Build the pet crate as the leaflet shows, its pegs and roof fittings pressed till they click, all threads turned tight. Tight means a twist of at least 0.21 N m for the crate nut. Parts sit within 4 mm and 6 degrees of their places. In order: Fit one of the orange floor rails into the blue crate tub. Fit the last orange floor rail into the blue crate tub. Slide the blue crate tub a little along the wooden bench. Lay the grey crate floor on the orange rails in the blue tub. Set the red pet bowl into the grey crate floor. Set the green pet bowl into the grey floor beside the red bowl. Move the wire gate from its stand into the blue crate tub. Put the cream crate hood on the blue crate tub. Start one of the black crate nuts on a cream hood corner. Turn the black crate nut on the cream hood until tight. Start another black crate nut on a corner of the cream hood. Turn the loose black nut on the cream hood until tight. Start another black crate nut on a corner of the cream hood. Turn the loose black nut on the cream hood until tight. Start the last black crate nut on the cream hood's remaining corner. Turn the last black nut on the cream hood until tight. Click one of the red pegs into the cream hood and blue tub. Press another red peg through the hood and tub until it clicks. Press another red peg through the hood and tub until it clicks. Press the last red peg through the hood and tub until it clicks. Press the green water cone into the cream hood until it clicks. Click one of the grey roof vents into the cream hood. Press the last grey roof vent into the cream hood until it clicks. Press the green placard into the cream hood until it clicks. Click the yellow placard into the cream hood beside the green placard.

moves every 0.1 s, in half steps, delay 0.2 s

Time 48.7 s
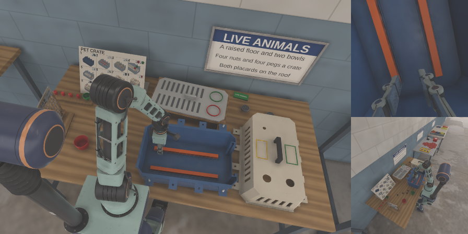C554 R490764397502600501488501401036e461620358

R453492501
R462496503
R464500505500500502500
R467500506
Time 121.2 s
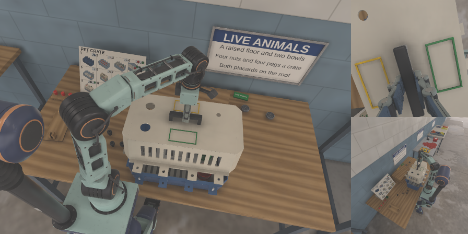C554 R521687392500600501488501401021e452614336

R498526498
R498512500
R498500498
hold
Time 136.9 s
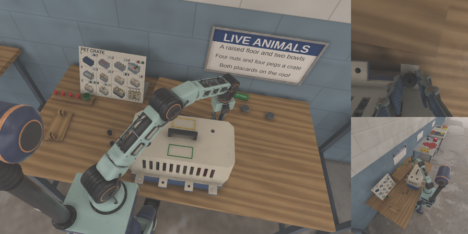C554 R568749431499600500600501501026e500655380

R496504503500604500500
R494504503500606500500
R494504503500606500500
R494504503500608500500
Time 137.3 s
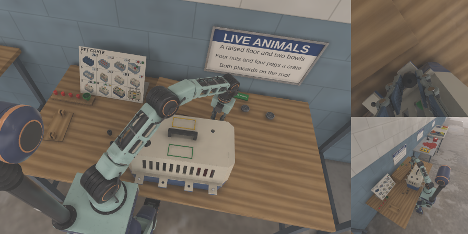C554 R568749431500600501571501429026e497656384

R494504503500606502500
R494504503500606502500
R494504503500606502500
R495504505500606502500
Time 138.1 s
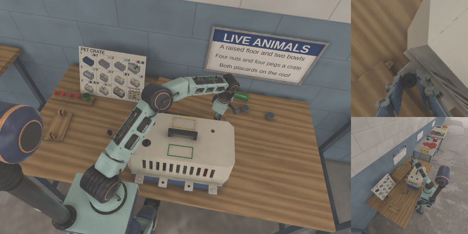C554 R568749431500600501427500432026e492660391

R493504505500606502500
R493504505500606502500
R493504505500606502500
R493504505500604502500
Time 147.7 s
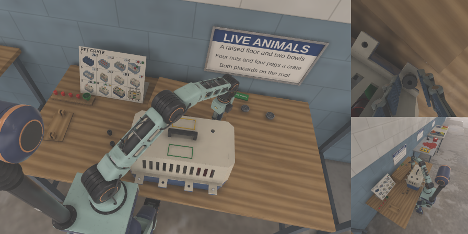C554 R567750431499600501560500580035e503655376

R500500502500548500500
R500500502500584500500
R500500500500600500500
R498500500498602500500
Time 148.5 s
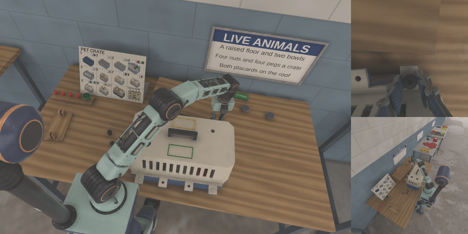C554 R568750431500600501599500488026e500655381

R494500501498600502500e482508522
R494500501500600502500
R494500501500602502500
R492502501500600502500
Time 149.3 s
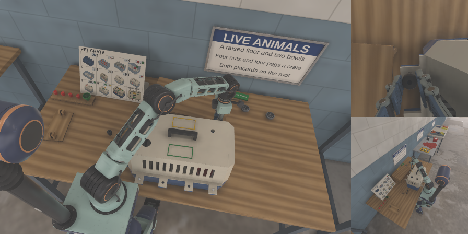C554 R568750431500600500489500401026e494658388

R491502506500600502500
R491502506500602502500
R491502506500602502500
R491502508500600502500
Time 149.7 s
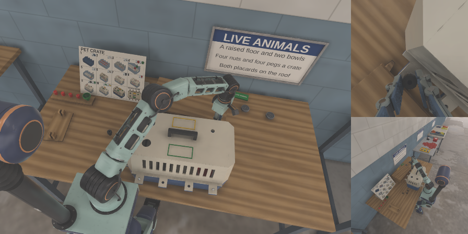C554 R568750430500600500423500437026e492660391

R491502508500602502500
R493502507500600502500e487516519
R493502507500600502500e487518519
R493502507500600500500
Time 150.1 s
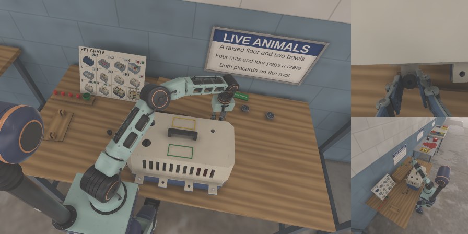C554 R568750430500600500400499509026e490662395

R493502507500602500500
R495502507500594500500
R495502507500558500500
R495502507500520500500
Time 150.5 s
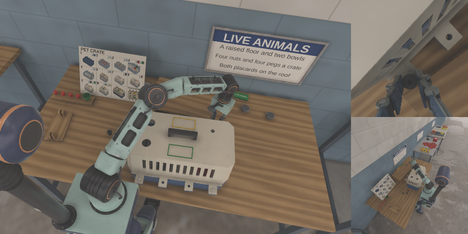C554 R568750430499600500433499574026e488665398

hold
hold
R497502507500456500510
R497502507500412500500
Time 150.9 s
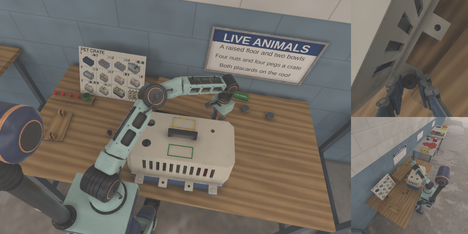C554 R568750430499600500440499580026e487665398

R497502507500396502500
R500500502500396500500
R500500500502398500500
R500498498502398502500e506490489
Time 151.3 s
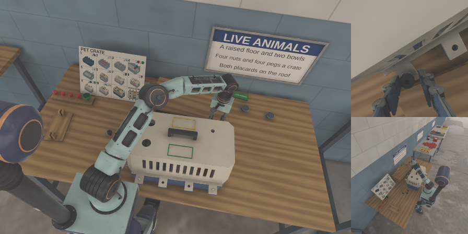C554 R567750431499600500402499521036e489663395

R502500498500398500500
R500500500500398500500
R498500500500398500500
R502500500502398500500
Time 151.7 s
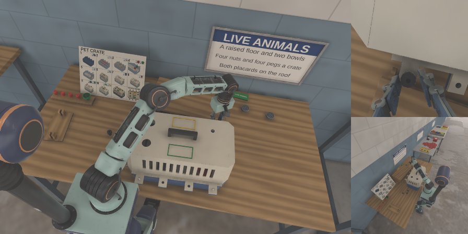C554 R567750431499600500416499445036e491661393

R500500502500398500500
R500498500500398500500
R500500500500396502500
R502500498500398502500
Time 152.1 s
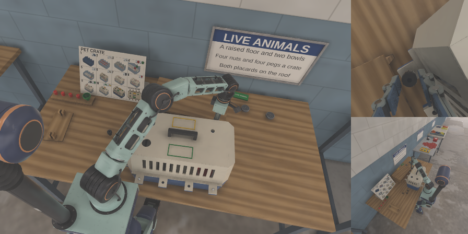C554 R567750431499600500479500402036e493658389

R502500500500400500500
R500500500502398500500
R500500500502398500500
R500500500500398500500
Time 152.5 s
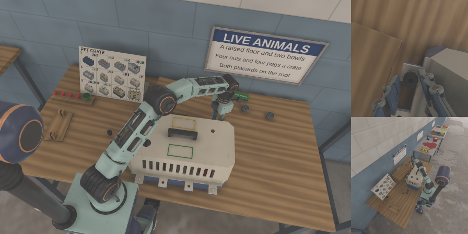C554 R567750431499600501554501416036e496656385

R500500500500398500500
R500500500500398500500
R500500500500398500500
R500500500500400500500
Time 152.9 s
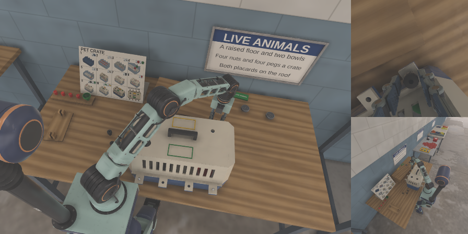C554 R567750431499600500598501479036e499655382

R500500500500398500500
R500500500500396500500
R500500500500396500500e510498488
R502500500502406500481
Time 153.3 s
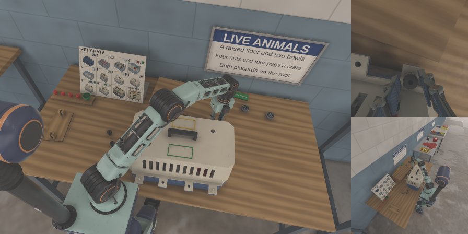C554 R567750431499600500584501554036e502655378

R500500500500448500500
R500500500500498500500
R498500502500548500500
R498500502500584500500
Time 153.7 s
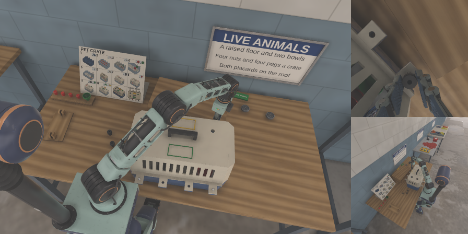C554 R567750431499600500557500582026e503655377

R498500502500598500500
R498500500500602500500
R498500500500600500500
R496500501500600500500
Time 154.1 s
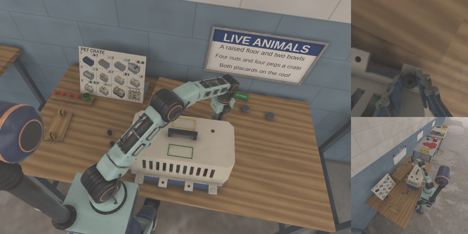C554 R568750431499600500597501526026e501655380

R496500501500602500500
R496500501500602500500
R496500501500602500500
R494500501500602500500
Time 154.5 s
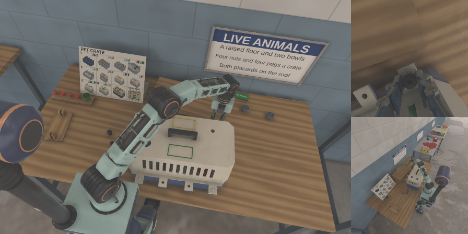C554 R568750431499600501587501451026e498656383

R494500501500602500500
R494500501500600500500e482508522
R493500503500600502500
R493500503500602502500
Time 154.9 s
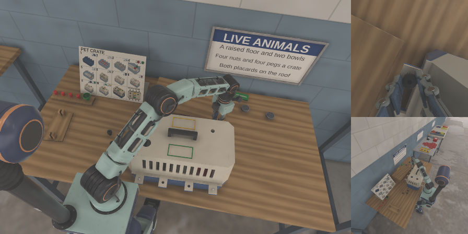C554 R568750431500600501528501404026e495657387

R493500503500602502500
R493500503500602502500
R493500505500600502500
R493500505500600502500
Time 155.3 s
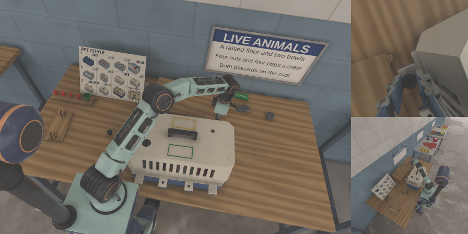C554 R568750431500600501452500412026e493659390

R493500505500600502500
R493500505500600502500
R493502505500600502500
R493502507500602502500
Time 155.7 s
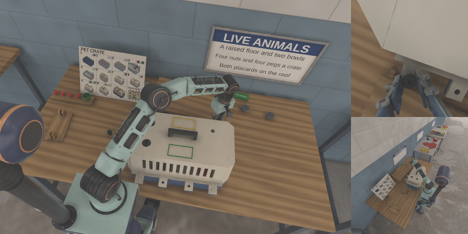C554 R568750430500600501405500470026e491661393

R493502507500600502500
R493502507500600502500e490520520
R495502507500600502500
R495502507500594502500
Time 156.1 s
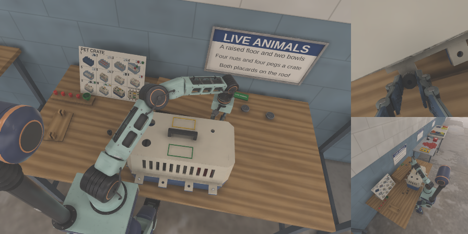C554 R568750430500600501411500545026e488664397

R495502507500558502500
hold
R495500505500502502500
hold
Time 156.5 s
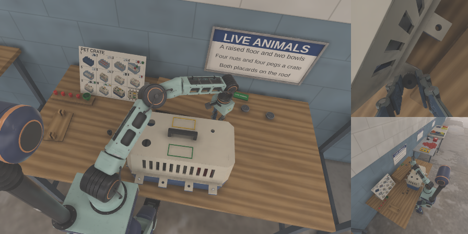C554 R568750430500600500440500580026e487666398

R495500505500492502510
R495500505500454502500
R495500505500414502500
R501502504500396500500
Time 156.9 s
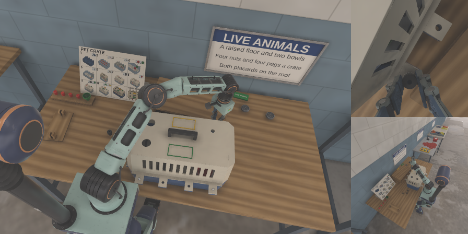C554 R567750431499600500430499571033e487665398

R502500502502394500500
R500500500500396502500
R500498498500394502500
R502500498500394500500
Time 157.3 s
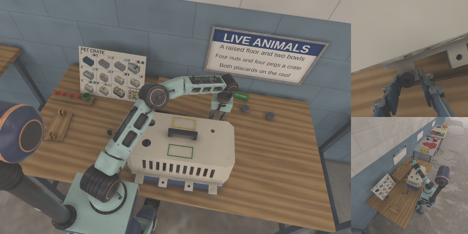C554 R567750431499600500400499500036e490662395

R500500500502396500500e506490489
R500500500502396500500
R500500500500396500500
R500500500500394500500
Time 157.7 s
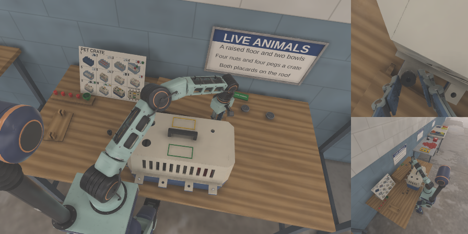C554 R567750431499600501431500428036e491660392

R500500500500396500500
R500500500500396500500
R502500500500396500500
R502500500500396500500
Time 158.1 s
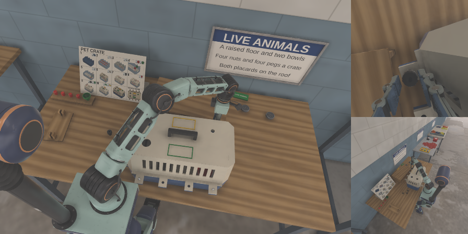C554 R567750431499600500504500400036e494658388

R500498500500396502500
R500500498500396502500
R500500500500396500500
R500500500502396500500
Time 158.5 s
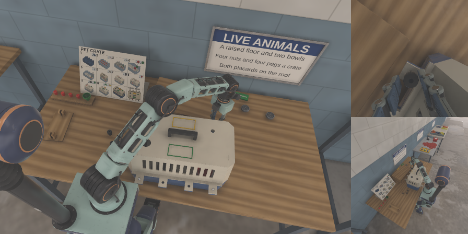C554 R567750431499600500575501433036e497656384

R500500500502396500500
R502500500500396500500e508498490
R500500500500396500500
R500500500500394500500
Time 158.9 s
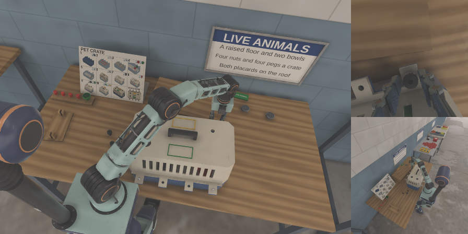C554 R567750431499600501600501507036e500655381

R502500498500394500500
R500500500500396500500
R500500500500404500481
R500500500500446500500
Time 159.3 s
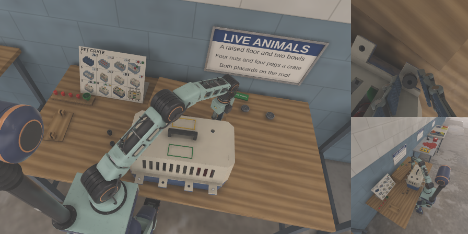C554 R567750431499600500564500577036e503655377

R500500500500498500500
R500500502500550500500
R500502502500590500500
R498502502500606500500
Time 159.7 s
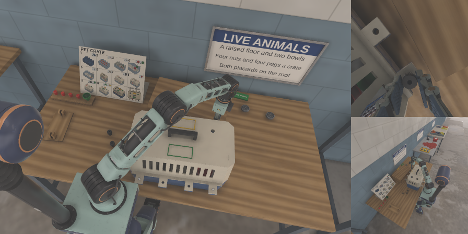C554 R567750431499600500558500581027e503655377

R498502500500610500500
R498502500500610500500
R498502500500610500500
R496502501500610500500
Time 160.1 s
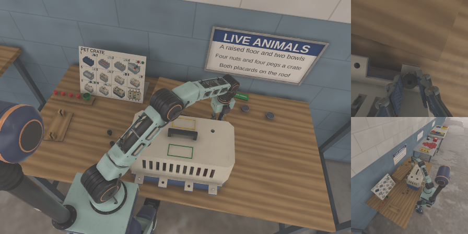C554 R568750431499600501599501513026e501655380

R496500501498608500500
R496500501498608500500
R494502501498608500500
R494502501498608500500
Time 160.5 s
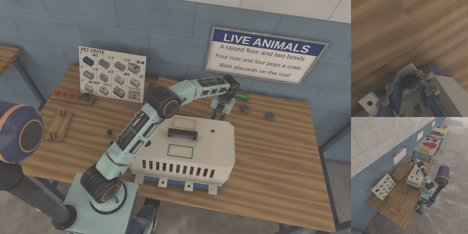C554 R568750431499600501576501435026e498656384

R492502501498608500500
R492502501498608500500e482510524
R493502503498608502500e482514524
R493502503498606502500
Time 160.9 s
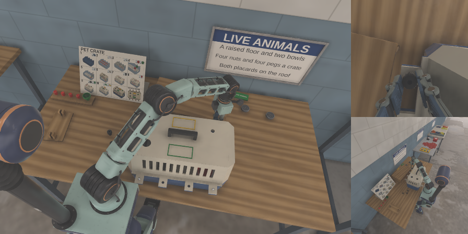C554 R568750431500600501503501400026e495658388

R493502503498608502500
R493502505498610502500
R493502505498608502500
R493502505498608502500
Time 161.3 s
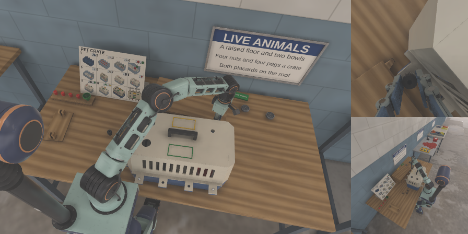C554 R568750430500600501428500431026e492660392

R493502507498608502500
R493502507500608502500
R493502507500608502500
R493502507500610502500
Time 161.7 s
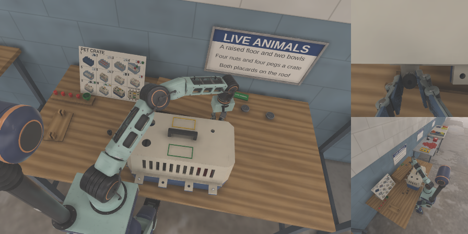C554 R568750430500600500400500505026e489662395

R495502507500600502500e491520516
R495502507500568502500
R495502507500532502500
R495502507500512502500
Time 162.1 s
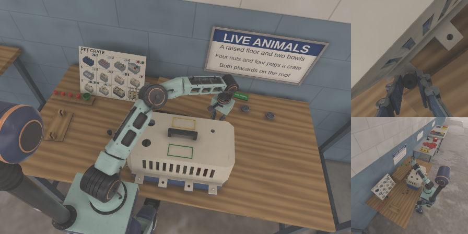C554 R568750430499600500427500568027e488665398

R495502505
hold
hold
R495502505502500500510
R495502505502500500509
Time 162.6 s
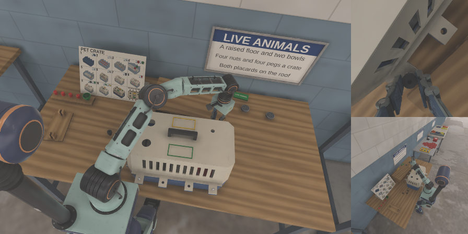C554 R568750431499600500430500572026e488666398

hold
hold
hold
hold
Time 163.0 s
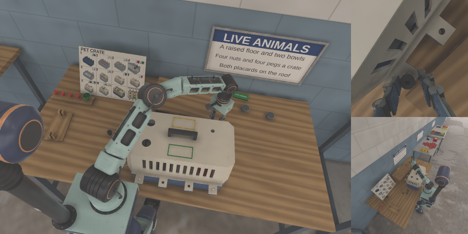C554 R567751431500600501430499572036e487666398

hold
R500478500
R498454500
R482444503500492500500
R463450507500482500500
R436458514500476500500
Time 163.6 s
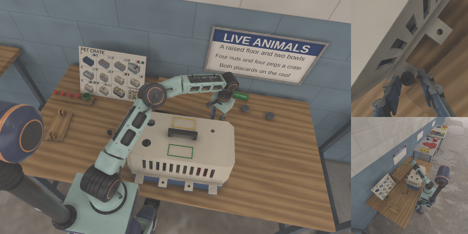C554 R567744431500600501430499571036e486662397

R412468519500470500500
R401480523498468500500
R399488523498468502503
R398496521498468502500
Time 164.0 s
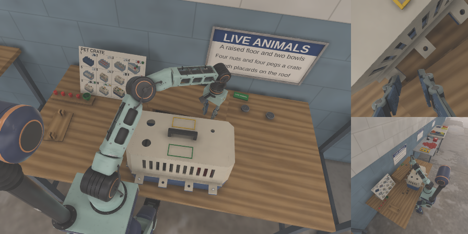C554 R551736435500600501417499556036e471650396

R396498522500468500500
R396500522500468500500e428470487
R398502519500468502500
R398506519500470502500
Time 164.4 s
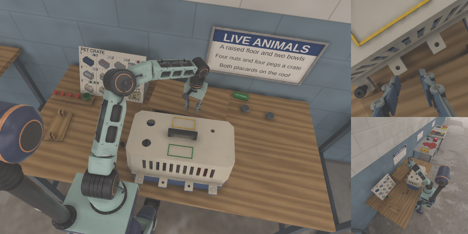C554 R528735440500600501406499534039e454642393

R398508519498470500503
R397510517498468500500
R399510515500468500503
R396512511500468502500
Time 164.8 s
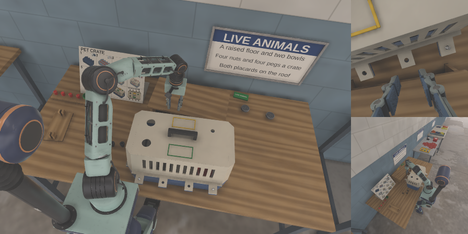C554 R505736444500600501401500510042e442637388

R396516509500468502500
R400520507500468500500
R399522503500468500503
R400524499500468500500
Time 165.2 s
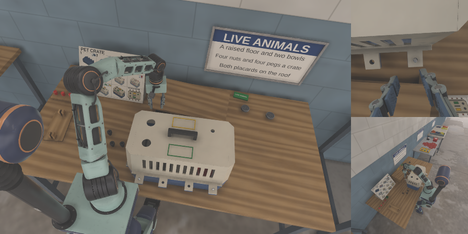C554 R482740446500600501401500485042e432633382

R401528492500470500500
R402534486500470502500
R405536483500468502500
R405540479498468500500
